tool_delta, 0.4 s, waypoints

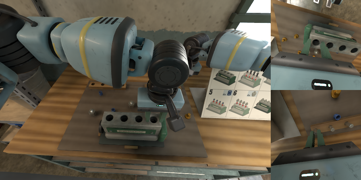R 233 410 419, 0 100 0, -100 0 5, 11. L 62 333 176, 0 100 -1, -100 0 4, 33. Base. Head 3 48. Camera 473, 0 74 67, 100 0 0

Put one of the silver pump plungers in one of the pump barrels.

R554534421500500500489 L485607455
